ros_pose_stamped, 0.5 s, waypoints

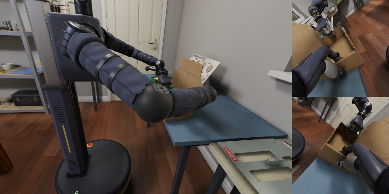R 511 -160 795, -2 17 -98, -11 98 17, 5, tips 15 47 124, 24 67 125, 7 67 124, -10 43 55, -22 41 51. L 482 90 794, 1 -17 -98, -11 98 -17, 5, tips 15 -32 124, 24 -52 125, 7 -52 126, -9 -40 60, -21 -39 55. Base. Camera 209 -732 1182, 17 88 -44, 98 -16 6
right_pose: {position: {x: 0.5113, y: -0.1605, z: 0.7950}, orientation: {x: 0.055, y: -0.995, z: -0.087, w: 0.004}}
right_gripper: {position: 0.0053}
right_thumb: {thumb_x: 0.0154, thumb_y: 0.0471, thumb_z: 0.1237}
right_index: {index_x: 0.0237, index_y: 0.0675, index_z: 0.1248}
right_middle: {middle_x: 0.0065, middle_y: 0.0673, middle_z: 0.1243}
right_ring: {ring_x: -0.0098, ring_y: 0.0429, ring_z: 0.0554}
right_little: {little_x: -0.0223, little_y: 0.0414, little_z: 0.0509}
left_pose: {position: {x: 0.4820, y: 0.0903, z: 0.7937}, orientation: {x: -0.054, y: 0.995, z: -0.087, w: 0.003}}
left_gripper: {position: 0.0050}
left_thumb: {thumb_x: 0.0150, thumb_y: -0.0320, thumb_z: 0.1243}
left_index: {index_x: 0.0237, index_y: -0.0522, index_z: 0.1247}
left_middle: {middle_x: 0.0069, middle_y: -0.0518, middle_z: 0.1256}
left_ring: {ring_x: -0.0094, ring_y: -0.0395, ring_z: 0.0604}
left_little: {little_x: -0.0208, little_y: -0.0392, little_z: 0.0546}
base: {forward: 0.0000, left: 0.0000, turn_left: 0.000}

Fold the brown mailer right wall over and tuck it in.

right_pose: {position: {x: 0.5277, y: -0.1053, z: 0.8088}, orientation: {x: 0.029, y: -0.996, z: -0.088, w: 0.004}}
right_gripper: {position: 0.0000}
right_thumb: {thumb_x: 0.0162, thumb_y: 0.0575, thumb_z: 0.1198}
right_index: {index_x: 0.0230, index_y: 0.0627, index_z: 0.1237}
right_middle: {middle_x: 0.0062, middle_y: 0.0611, middle_z: 0.1221}
right_ring: {ring_x: -0.0099, ring_y: 0.0429, ring_z: 0.0551}
right_little: {little_x: -0.0220, little_y: 0.0414, little_z: 0.0510}
left_pose: {position: {x: 0.5122, y: 0.1459, z: 0.8067}, orientation: {x: -0.026, y: 0.996, z: -0.089, w: -0.002}}
left_gripper: {position: 0.0000}
left_thumb: {thumb_x: 0.0161, thumb_y: -0.0465, thumb_z: 0.1201}
left_index: {index_x: 0.0222, index_y: -0.0471, index_z: 0.1226}
left_middle: {middle_x: 0.0057, middle_y: -0.0431, middle_z: 0.1213}
left_ring: {ring_x: -0.0094, ring_y: -0.0401, ring_z: 0.0576}
left_little: {little_x: -0.0211, little_y: -0.0406, little_z: 0.0520}
base: {forward: 0.0000, left: 0.0000, turn_left: 0.001}
